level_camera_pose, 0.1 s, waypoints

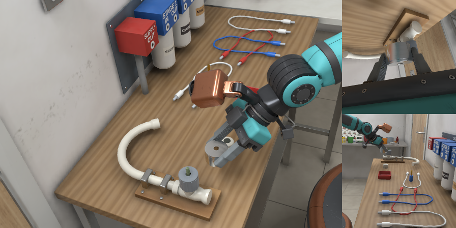R 28 643 575, -71 69 -15, 20 0 -98, 50. Camera 755, -8 67 74, 99 11 0
R507661394429569485520500402050

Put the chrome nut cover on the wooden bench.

R512680397430569482524500403040
